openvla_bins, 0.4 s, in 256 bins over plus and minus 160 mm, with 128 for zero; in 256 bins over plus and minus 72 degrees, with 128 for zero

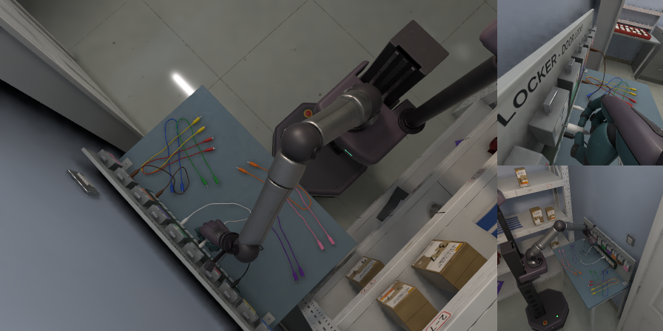R -145 254 1273, -27 47 84, -62 -75 22, 1, tips 18 35 106, 20 57 108, 6 45 62, -10 43 56, -22 42 50. Base. Camera 1497, 0 -15 -99

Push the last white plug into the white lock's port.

127 129 128 128 128 128 1 129 131 127 129 125 126 128 128 128 128 128 128 128 128 128 128 128 128
